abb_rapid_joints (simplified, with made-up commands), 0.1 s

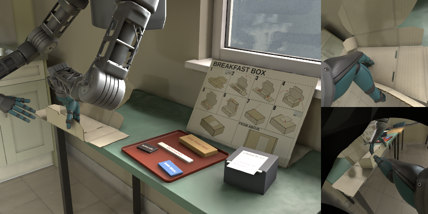R joints 28 35 -44 58 80 -113 -85, 327 -336 835, -65 -27 -71, -39 92 0, 28, tips 56 104 74, 27 144 97, 4 150 106, -18 144 97. L joints 29 13 -89 102 42 -70 -36, 183 -96 831, 14 20 -97, 52 82 24, 96, tips 16 8 122, 21 -104 125, 4 -106 125, -13 -107 122. Torso joints 483. Base. Camera 507 1123 1330, -48 -81 -33, -86 51 0
T_ROB_R: MoveAbsJ [28.2,34.7,-44.3,57.7,80.1,-113.2,-85.5], v10, fine, tool0;
T_ROB_R: g_MoveTo 28.0;
T_ROB_R: Set_thumb [55.5,104.0,74.3];
T_ROB_R: Set_index [26.9,144.0,96.6];
T_ROB_R: Set_middle [4.5,150.1,106.3];
T_ROB_R: Set_ring [-17.9,144.4,97.4];
T_ROB_L: MoveAbsJ [29.2,13.3,-88.8,102.3,42.4,-70.2,-36.3], v10, fine, tool0;
T_ROB_L: g_MoveTo 96.0;
T_ROB_L: Set_thumb [15.6,8.4,122.5];
T_ROB_L: Set_index [21.0,-104.3,124.7];
T_ROB_L: Set_middle [4.1,-106.5,125.3];
T_ROB_L: Set_ring [-12.7,-107.0,122.0];
Set_torso [482.7];
Set_base [0.0,0.0,0.0];

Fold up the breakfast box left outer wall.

T_ROB_R: MoveAbsJ [28.2,34.8,-44.1,57.9,80.1,-113.4,-85.5], v10, fine, tool0;
T_ROB_R: Set_index [27.6,143.6,95.9];
T_ROB_R: Set_middle [4.5,152.9,101.6];
T_ROB_R: Set_ring [-18.1,144.4,97.5];
T_ROB_L: MoveAbsJ [29.1,12.5,-89.5,101.1,41.1,-71.2,-35.3], v50, fine, tool0;
T_ROB_L: Set_thumb [15.9,7.8,123.1];
T_ROB_L: Set_index [21.0,-105.9,124.9];
T_ROB_L: Set_middle [1.3,-116.0,124.2];
